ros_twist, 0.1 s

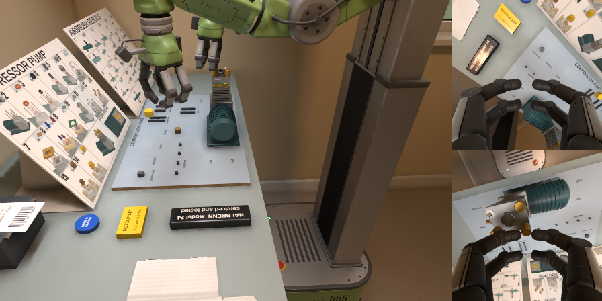R 400 -7 1004, 12 -3 -99, 19 98 0, 14, tips 18 -15 131, 18 15 131, -18 14 130, -18 -15 130. L 490 238 1007, 0 0 -100, 65 -76 0, 15, tips 19 15 131, 18 -16 131, -18 -15 130, -18 15 130. Base. Camera 389 846 1278, -4 -83 -55, -100 5 0

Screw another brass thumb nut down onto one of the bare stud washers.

right_twist: {linear: {x: -0.010, y: 0.036, z: -0.004}, angular: {x: 0.00, y: 0.01, z: 2.04}}
right_gripper: {position: 0.014}
right_thumb: {thumb_x: 0.000, thumb_y: 0.000, thumb_z: 0.000}
right_index: {index_x: 0.000, index_y: 0.000, index_z: 0.000}
right_middle: {middle_x: 0.000, middle_y: 0.000, middle_z: 0.000}
right_ring: {ring_x: 0.000, ring_y: 0.000, ring_z: 0.000}
left_twist: {linear: {x: 0.000, y: 0.000, z: 0.000}, angular: {x: 0.00, y: 0.00, z: 0.00}}
left_gripper: {position: 0.015}
left_thumb: {thumb_x: 0.000, thumb_y: 0.000, thumb_z: 0.000}
left_index: {index_x: 0.000, index_y: 0.000, index_z: 0.000}
left_middle: {middle_x: 0.000, middle_y: 0.000, middle_z: 0.000}
left_ring: {ring_x: 0.000, ring_y: 0.000, ring_z: 0.000}
cmd_vel: {linear: {x: 0.000, y: 0.000}, angular: {z: 0.00}}
